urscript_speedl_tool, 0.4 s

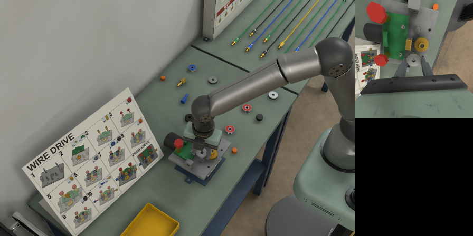R 67 1107 749, 0 100 0, 94 0 -35, 36. Base. Camera 1249, -1 78 63, 100 1 0

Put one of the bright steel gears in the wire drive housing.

speedl(in_tool([0.000, 0.000, 0.024, 0.00, 0.00, 0.00]), a=5)
rq_move(194)
set_base([0.000, 0.000, 0.000])
